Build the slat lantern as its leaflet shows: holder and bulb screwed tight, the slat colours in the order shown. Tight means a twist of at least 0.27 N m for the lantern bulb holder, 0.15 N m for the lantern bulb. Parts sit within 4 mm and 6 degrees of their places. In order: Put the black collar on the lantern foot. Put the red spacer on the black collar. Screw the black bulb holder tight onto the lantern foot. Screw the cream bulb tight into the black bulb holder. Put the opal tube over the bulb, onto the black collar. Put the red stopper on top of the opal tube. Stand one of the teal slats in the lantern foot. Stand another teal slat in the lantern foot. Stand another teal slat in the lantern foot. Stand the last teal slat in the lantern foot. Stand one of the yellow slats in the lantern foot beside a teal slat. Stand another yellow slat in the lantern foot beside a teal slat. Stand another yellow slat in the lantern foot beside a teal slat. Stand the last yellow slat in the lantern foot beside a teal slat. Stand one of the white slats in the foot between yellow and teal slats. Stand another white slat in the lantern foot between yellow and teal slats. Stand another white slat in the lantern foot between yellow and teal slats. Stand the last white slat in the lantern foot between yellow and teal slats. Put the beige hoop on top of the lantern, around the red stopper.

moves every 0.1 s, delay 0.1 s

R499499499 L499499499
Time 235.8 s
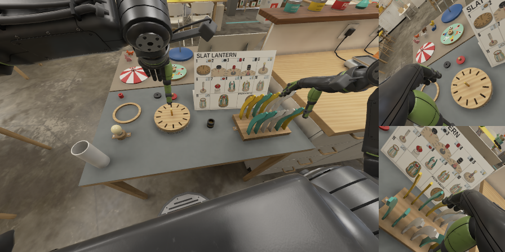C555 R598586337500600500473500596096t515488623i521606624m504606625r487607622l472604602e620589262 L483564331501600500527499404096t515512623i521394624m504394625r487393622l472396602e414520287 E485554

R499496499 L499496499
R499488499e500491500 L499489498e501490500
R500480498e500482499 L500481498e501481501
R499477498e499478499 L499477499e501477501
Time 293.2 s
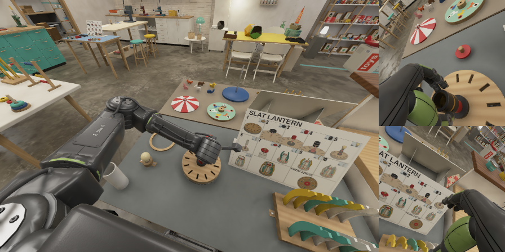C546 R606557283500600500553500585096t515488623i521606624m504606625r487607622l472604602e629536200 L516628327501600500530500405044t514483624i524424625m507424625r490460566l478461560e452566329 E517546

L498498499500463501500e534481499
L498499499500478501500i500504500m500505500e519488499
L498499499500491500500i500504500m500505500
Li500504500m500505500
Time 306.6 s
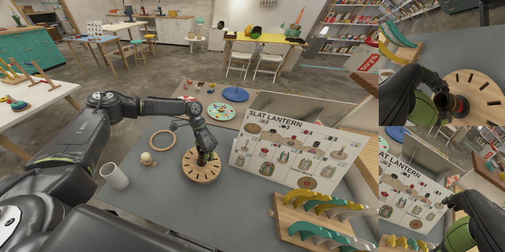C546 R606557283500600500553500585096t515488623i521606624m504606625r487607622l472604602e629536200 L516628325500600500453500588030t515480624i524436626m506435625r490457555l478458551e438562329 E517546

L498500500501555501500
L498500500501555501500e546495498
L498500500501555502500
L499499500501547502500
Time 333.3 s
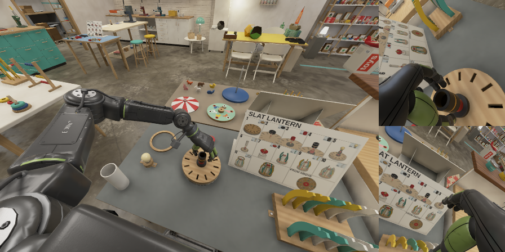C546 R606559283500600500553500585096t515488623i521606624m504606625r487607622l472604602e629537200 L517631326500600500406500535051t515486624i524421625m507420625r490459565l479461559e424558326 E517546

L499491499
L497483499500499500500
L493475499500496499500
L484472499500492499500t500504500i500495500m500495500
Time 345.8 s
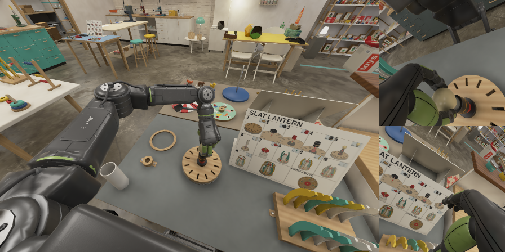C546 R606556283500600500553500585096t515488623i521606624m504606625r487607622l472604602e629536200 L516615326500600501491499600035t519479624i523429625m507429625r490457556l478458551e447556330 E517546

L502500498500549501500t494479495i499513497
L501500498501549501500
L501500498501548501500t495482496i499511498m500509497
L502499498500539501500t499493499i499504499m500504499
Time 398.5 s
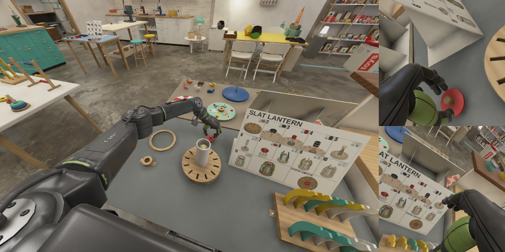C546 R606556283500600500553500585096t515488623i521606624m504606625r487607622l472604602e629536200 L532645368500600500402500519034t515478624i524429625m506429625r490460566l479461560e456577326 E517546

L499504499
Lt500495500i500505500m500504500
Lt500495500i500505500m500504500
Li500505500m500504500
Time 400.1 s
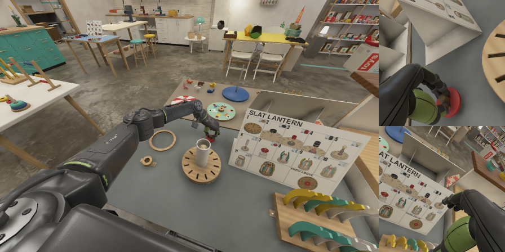C546 R606556283500600500553500585096t515488623i521606624m504606625r487607622l472604602e629536200 L532645367500600501401500517009t515464623i524443625m506439625r490460562l479460556e453577326 E517546

L495460487499478500500r500500497l500500498e464466508
L494456484499474499500
L495457482499473498500t501488496r500499497l500499498
L495459481499473499500
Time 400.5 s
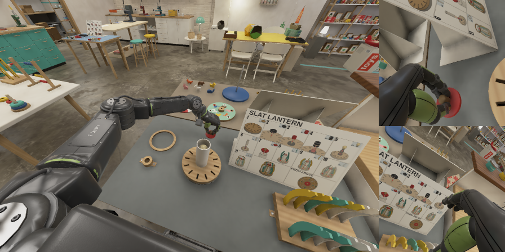C546 R606556283500600500553500585096t515488623i521606624m504606625r487607622l472604602e629536200 L531631363500600501401500489009t515465624i524443625m506439625r490460560l479460554e441565328 E517546

L494460480499473499500r500499498l500499498e482467498
L493459479499472499500
L491458476498470499500
L489456471498466500500r499499499l500499499
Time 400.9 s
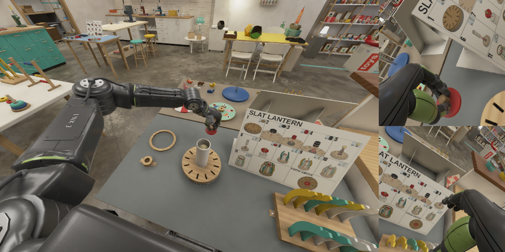C546 R606556283500600500553500585096t515488623i521606624m504606625r487607622l472604602e629536200 L528614355500600501413501450009t515465624i524443625m506439625r490459557l478459552e433550328 E517546

L486457466499462500500
L484463460499459500500
L482475457499458500500r500498499e522475499
L481490456499459501500e531479500
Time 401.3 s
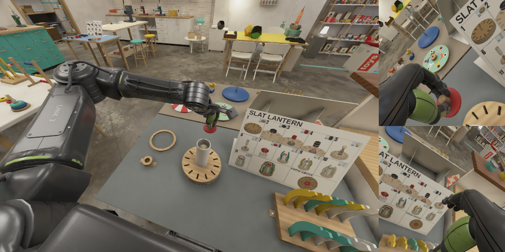C546 R606556283500600500553500585096t515488623i521606624m504606625r487607622l472604602e629536200 L523596342501600501452501412009t515465624i524443625m506439625r490458556l478458551e433539327 E517546

L483501462499464501500
L488507474499475501500
L492508485499485501500
hold
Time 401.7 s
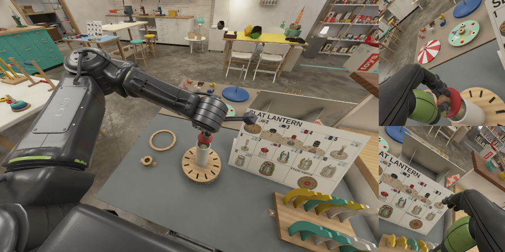C546 R606556283500600500553500585096t515488623i521606624m504606625r487607622l472604602e629535200 L516595327502600502500502400009t515465624i524443625m506439625r490457556l478458551e444533327 E517546

hold
L499499499499500501500
hold
hold
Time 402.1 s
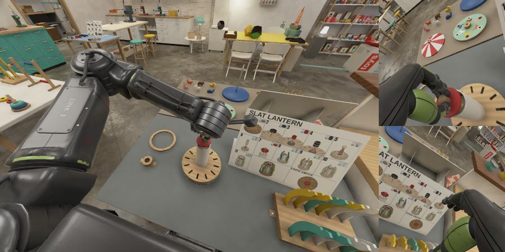C546 R606556283500600500553500585096t515488623i521606624m504606625r487607622l472604602e629535200 L515596325501600501506501400009t515465624i524443625m506439625r490457556l478458551e446534327 E517546

hold
L498500499
L498501500
L499503501
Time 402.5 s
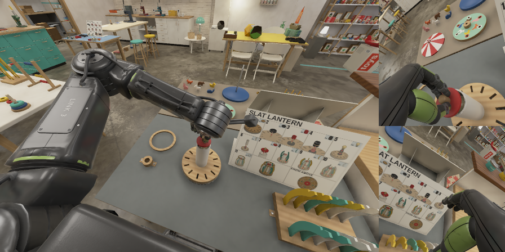C546 R606556283500600500553500585096t515488623i521606624m504606625r487607622l472604602e629536200 L515596325500600501506501400009t515465624i524443625m506439625r490457556l478458551e446534327 E517546

L499504501
L499504501
L499503501
L499503501t502489496m499508496
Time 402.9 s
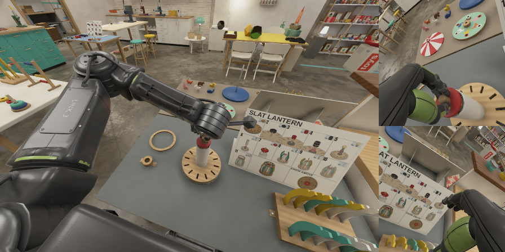C546 R606556283500600500553500585096t515488623i521606624m504606625r487607622l472604602e629535200 L516598326500600500506500400009t515465624i524443625m506439625r490457556l478458551e446535328 E517546

L498503500
L498502500
L499502500
L499502500
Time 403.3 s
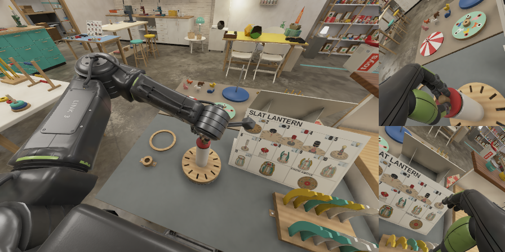C546 R606556283500600500553500585096t515488623i521606624m504606625r487607622l472604602e629535200 L515600326500600500506500400008t516465624i524443625m506440624r490457556l478458551e446536328 E517546

L499502499
L498502499t500488497m500506498
L498502499
L499503499
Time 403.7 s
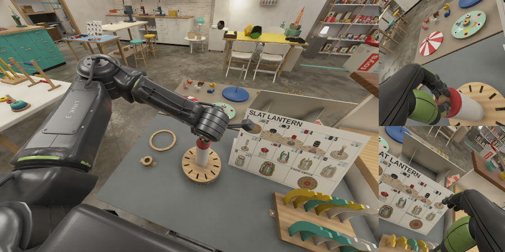C546 R606556283500600500553500585096t515488623i521606624m504606625r487607622l472604602e629535200 L515601326500600501506500400008t516465624i524443625m506440625r490457556l478458551e446537328 E517546

L499503499
L499503500
L499499499
hold
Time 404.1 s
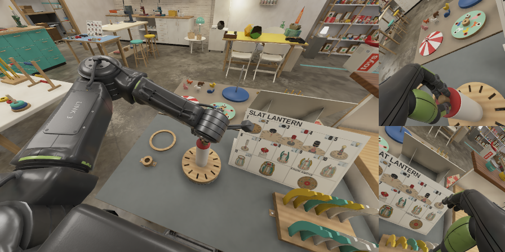C546 R606556283500600500553500585096t515488623i521606624m504606625r487607622l472604602e629536200 L516602326500600501506501400008t515465624i524444625m506440625r490457556l478458551e446538328 E517546

L498499500
hold
hold
hold
Lt500490496i499505498
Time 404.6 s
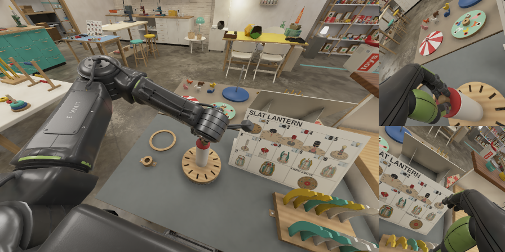C546 R606556283500600500553500585096t515488623i521606624m504606625r487607622l472604602e629535200 L515602326500600500506500400008t515465624i524444625m506440625r490457556l478458551e446538328 E517546

L499499499500499500500t500496499i499502499m500502499
Lt500501500i500499500m500499500
L499499500500500500500t500503500i500497500m500497500
L498494500t500504500i500495500m500495500
L498487499t500509500i501488500m500490500r500502503l501502502
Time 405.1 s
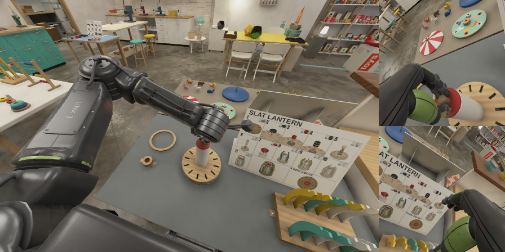C546 R606556283500600500553500585096t515488623i521606624m504606625r487607622l472604602e629535200 L516602326500600500507500400012t515467624i524442625m506438625r490457556l478458551e446538328 E517546

L499478499i500490500m500493500r500501503l500501503
L499473499t500505500m501497500r500502506l501502506
L499476499r500501503l500501504
L499483499r500500502
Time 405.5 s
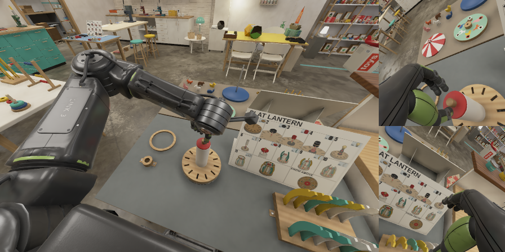C546 R606556283500600500553500585096t515488623i521606624m504606625r487607622l472604602e629535200 L515594326500600500507500400029t515475624i524431625m506430625r490458559l478459554e445534327 E517546

L498491499r500502503l500500502
hold
Lr500501503
Lr500500502l500500501
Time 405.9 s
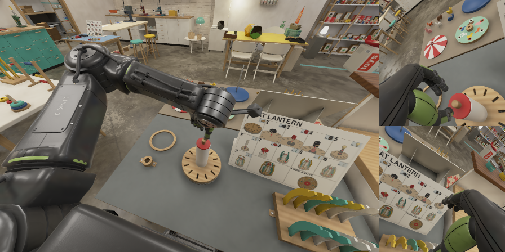C546 R606556283500600500553500585096t515488623i521606624m504606625r487607622l472604602e629535200 L515589326500600500507500400029t515475624i524431625m507431625r490460564l478460558e445532327 E517546

hold
Lt500504501i499495502m499504498
Lt500515502i497483503m499516487l501500501
Lt500527501i496475501m499525467
Lt500531498i494472497m500519462r500499501
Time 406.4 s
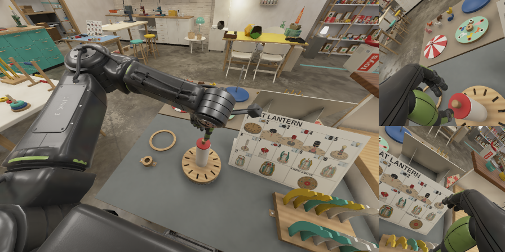C546 R606556283500600500553500585096t515488623i521606624m504606625r487607622l472604602e629535200 L515589326500600500507500400034t515480625i523424627m506437621r490460565l478460559e445532327 E517546

Lt500523497i494479496m501508469l500501500
Lm501501481
hold
Lm500501495
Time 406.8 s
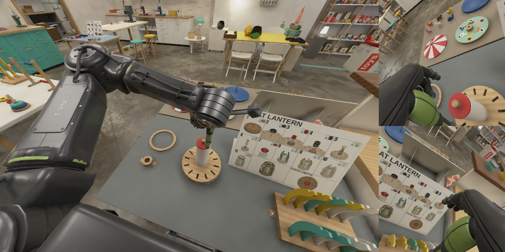C546 R606556283500600500553500585096t515488623i521606624m504606625r487607622l472604602e629535200 L515589326500600500507500400070t515511623i516395624m506456579r490460566l479461559e445532327 E517546

hold
Lm500500499
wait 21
L508499499500508500500t500489501i499512502
L519499498500517500500t500484502i499518502e505499500
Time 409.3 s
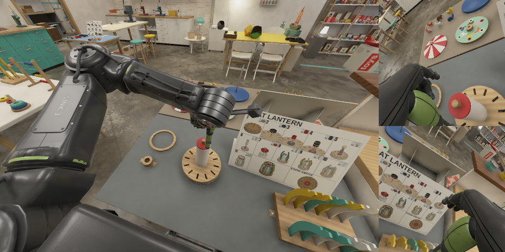C546 R606556283500600500553500585096t515488623i521606624m504606625r487607622l472604602e629535200 L515589326500600500507500400072t515512623i516394624m506456574r490460566l478461559e445532327 E517546

L533498496500529500500t500485501e508500500
L544497495500538499500t500489500i500511500e509504501
L550497494500543499500t500490500i500510500e512508502
L551497495501544499500t500488500i500511500e513510503
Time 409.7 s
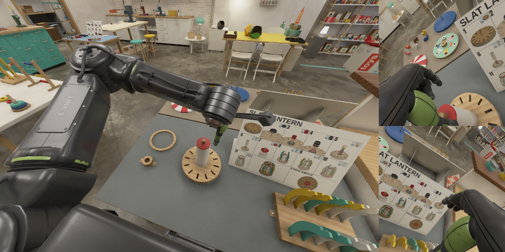C546 R606556283500600500553500585096t515488623i521606624m504606625r487607622l472604602e629535200 L532589324500600500460500409044t515494625i515414626m506456574r490460566l478461559e449533327 E517546

L551497494501545499500t500489500i500511500e516513503
L551497494500545499500t500490500i500512500e522514502
L551497494500544499500t500491500i500513500
L549496495500541499500t500491500i500512500
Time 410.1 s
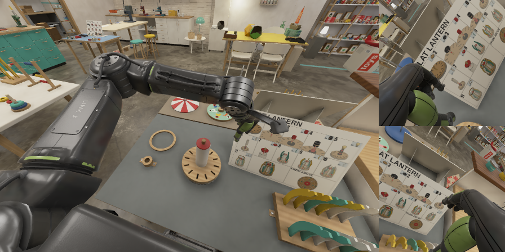C546 R606557283500600500553500585096t515488623i521606624m504606625r487607622l472604602e629535200 L552589322499600500416499446026t515482625i515426626m506456574r490460566l478461559e456537328 E517546

L538498496500533499500t500490500i500507500
L525498497500523498500t501497499i501506499r500500499
L511498498500511498500t501492498i502509497m500500498r500500498l501499499
L502498498t500499499i500502499m500501500r500500499l501500500
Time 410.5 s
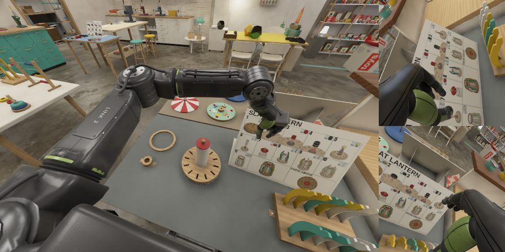C546 R606557283500600500553500585096t515488623i521606624m504606625r487607622l472604602e628536200 L568588320499600500400499493010t515472625i515438626m506456574r490460566l478461559e468544327 E517546

Lt500494499i500504499m500500499
Lt500491498i501506498m500500497r500500497l500500498
Lt501488497i502510497m500500497 B499500499
Lt499503502i499494502m500500502r500500501l500500501 B494499491
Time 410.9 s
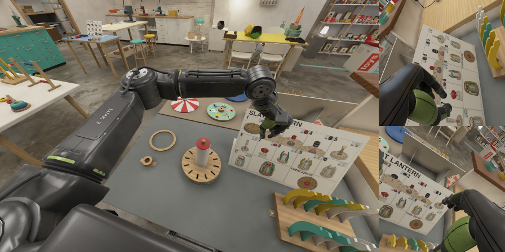C546 R606557283500600500553500585096t515488623i521606624m504606625r487607622l472604602e629535200 L570588320500600500400500495001t516466623i516444624m506457573r490460565l479461559e469544327 E517546

Li498490503m500500502r500500502l500500502 B484498475
Lt499507502m500500502 B473496458
L498497493501501500500m500500501r500500501l500500501 B464495445
B458495437
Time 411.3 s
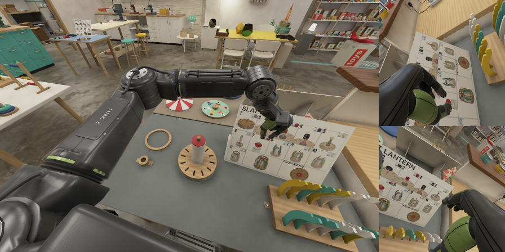C547 R606557282500600499553500585096t515488623i521606624m504606625r487607622l472604602e629536197 L570588319500600499400500495005t515468625i516439625m506457573r490460565l479461559e469544324 E517546

B456495435
L497499502 B458496437
B464496445
B473497458
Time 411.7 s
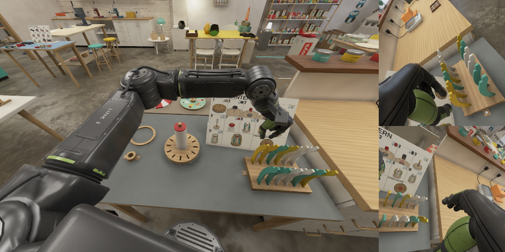C546 R605556283500600501553499585096t515488623i521606624m504606625r487607622l472604602e628535201 L569588320500600500400500496006t515468624i515438625m506457574r490460566l479461560e468544328 E517546

B483498474
hold
hold
hold
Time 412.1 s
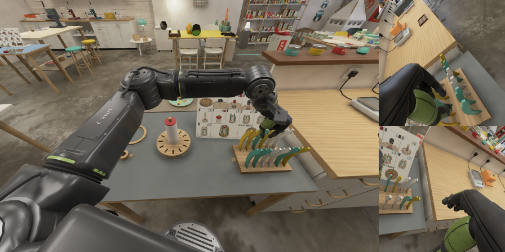C546 R605556284500600501553499585096t515488623i521606624m504606625r487607622l472604602e629535202 L570588321500600500400500496006t515468624i515438625m506457574r490460566l479461560e469545329 E517546

hold
hold
hold
hold
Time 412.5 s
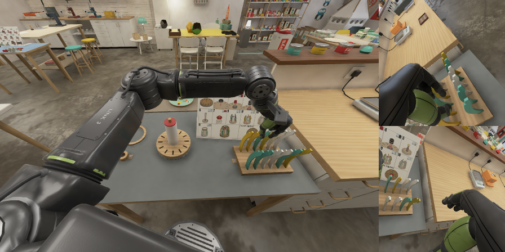C546 R606557283500600500553500585096t515488623i521606624m504606625r487607622l472604602e628535199 L570588320500600500400500496006t515468624i515438625m506457574r490460566l479461560e469544326 E517546

hold
hold
L499505499
L500512498
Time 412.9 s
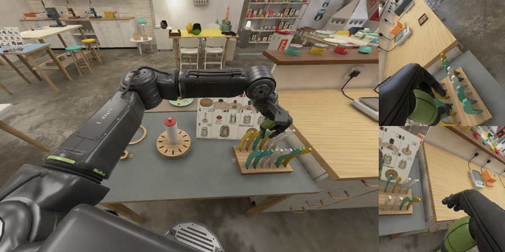C546 R606557283500600500553500585096t515488623i521606624m504606625r487607622l472604602e628535200 L570588320500600500400500496006t515468624i515438625m506457574r490460566l479461560e469544327 E517546

L500521496
L500527496
L500529497
L500529498500499500500
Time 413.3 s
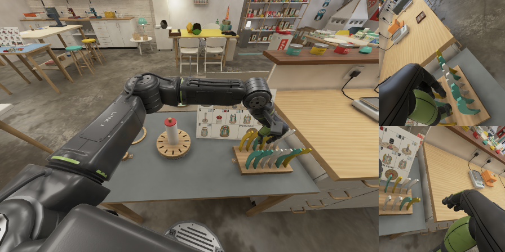C546 R606557283500600500553500585096t515488623i521606624m504606625r487607622l472604602e628536200 L570597319500600500400500496006t515468624i515438625m506457574r490460566l479461560e469549327 E517546

L499527499e503512500
L499525499500500500500e503512499
L498519500e502510500
L499512499t500495500i500505500
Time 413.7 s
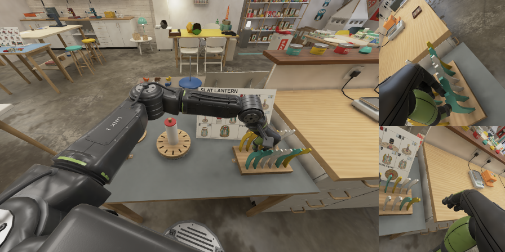C546 R606557283500600500553500585096t515488623i521606624m504606625r487607622l472604602e629536200 L571609319500600500400500495006t515468624i515438625m506457574r490460566l479461560e470556327 E517546

L498506499
Li501505500
Lt500496500i501505500
Lt500496500i501505500
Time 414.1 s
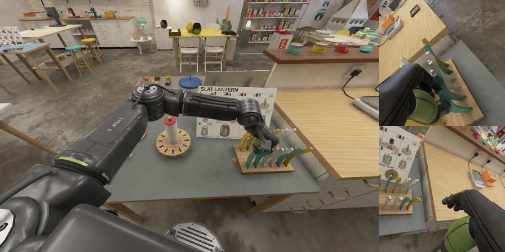C546 R606555283500600500553500585096t515488623i521606624m504606625r487607622l472604602e628534200 L571611319500600500400500496000t515464624i516443626m506457574r490460566l479461560e470555327 E517546

Lt500496500i500505500
Lt500497499i500504498
Lt501493497i501508496m500500498r500500498l500500498
Lt501489495i502512494m500500497r500500497l501500497
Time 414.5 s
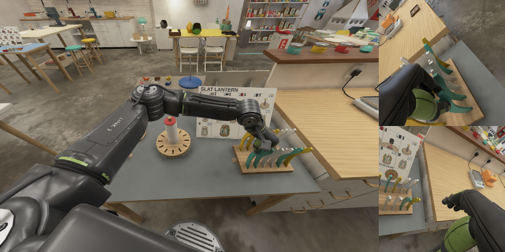C546 R606555283500600500553500585096t515488623i521606624m504606625r487607622l472604602e628534200 L571611319500600500400500495000t515463625i516446626m506457574r490460566l479461560e470555327 E517546

L499498499m500500497
L499493499t501489496i502511496m500500497r500500497l501499497
L498485499m500500497r500500497
L496476499m500500497l500500498
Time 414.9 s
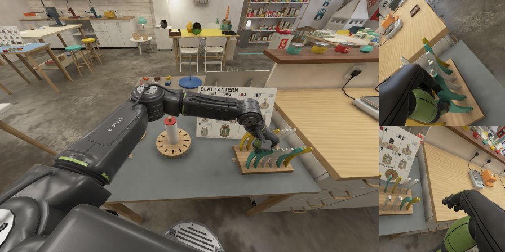C546 R606555283500600500553500585096t515488623i521606624m504606625r487607622l472604602e628534200 L571610319500600500400500495000t515462624i516446625m506456571r490460563l479461556e470555327 E517546

L491471500500499500500m500500497r500500497l500500498
L477473501500498500500
L461478502500497500500m500500497r500499497l500499498
L450482505500495500500e455485505
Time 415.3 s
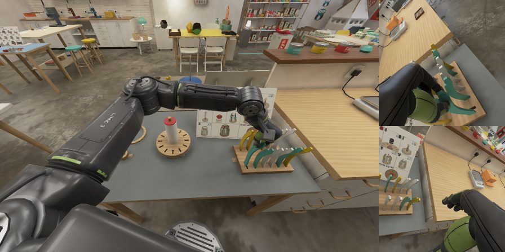C546 R606555283500600500553500585096t515488623i521606624m504606625r487607622l472604602e628534200 L566600319500600500400500494000t515462624i517446625m506456567r490460559l479460554e465550328 E517546

L444484506499493500500t502489497m500500497l500499498
L441486506499493500500m500500497r499499499
L441488506500492500500
L441490508500491501500
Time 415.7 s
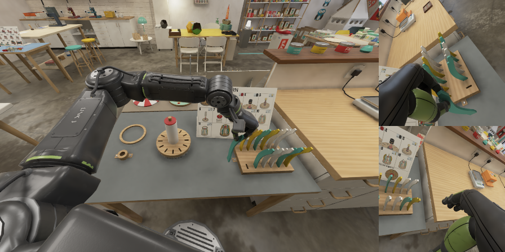C546 R606555283500600500553500585096t515488623i521606624m504606625r487607622l472604602e628534200 L541592323501600500401501483000t515462624i517446625m507456564r490459557l478459551e437544328 E517546

L441492509499490501500m500499499r500499499l500499499e443495485
L440493510499488500500
L440494511499486500500
L440495513500485501500
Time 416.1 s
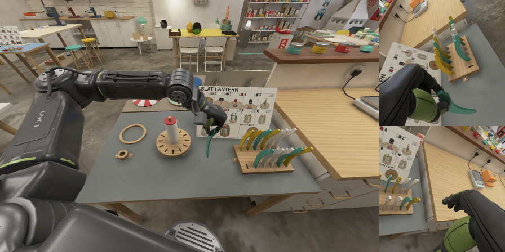C546 R606555283500600500553500585096t515488623i521606624m504606625r487607622l472604602e629534200 L519589326501600500405501470000t515462624i516446625m507455563r490458556l478458551e418543323 E517546

L441497514500483501500
L442498515499481500500
R499499499 L443500517499479500500e459504464
L444502519500476501500
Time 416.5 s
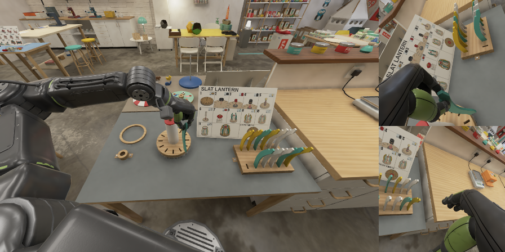C546 R606555283500600500553500585096t515488623i521606624m504606625r487607622l472604602e629534200 L494587333501600500416501446000t515462624i516446625m507455562r490458556l478458551e396546309 E517546

L445503521500473501500
L446505524499470500500
L448506527500466500500
L452510529500462501500
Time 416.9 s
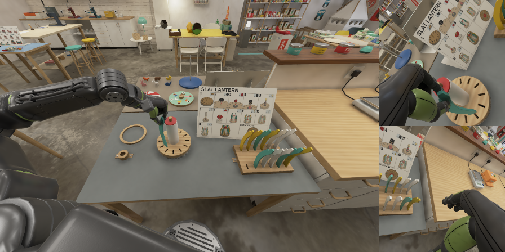C546 R606555283500600500553500585096t515488623i521606624m504606625r487607622l472604602e629535200 L470590343501600500443500418000t515462624i517446625m507455562r490458556l478458551e384550295 E517546

L456511531500461501500
L468510526500468501500
L480507518500477501500
L491503509500488501500
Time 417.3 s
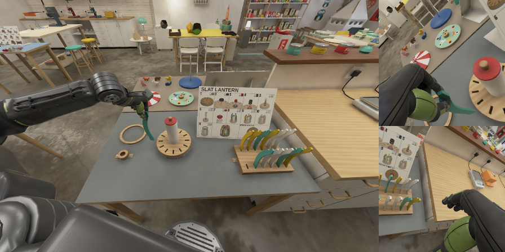C546 R606555283500600500553500585096t515488623i521606624m504606625r487607622l472604602e629535200 L451594355501600500493500400000t515462624i517446625m507455562r490458556l478458551e382551292 E517546

hold
L500499500
hold
L501499499501500500500
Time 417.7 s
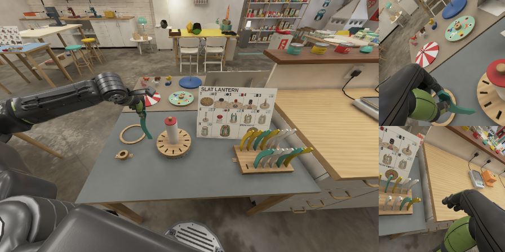C546 R606555283500600500553500585096t515488623i521606624m504606625r487607622l472604602e629535200 L449595358500600500504500400000t515462624i517446625m507455562r490458556l478458551e383551294 E517546

L505500499501498500500
L510502500501496501500
L518504501502495502500e514495519
L523506502502495502500
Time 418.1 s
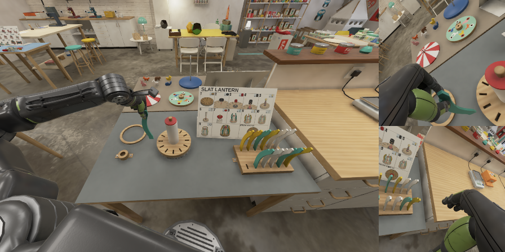C546 R606555283500600500553500585096t515488623i521606624m504606625r487607622l472604602e629535200 L451596358500600501507501400000t515462624i517446625m507455562r490458556l478458551e385551296 E517546

L524507504502496502500
L521508506
L514506505500499500500
L507504503
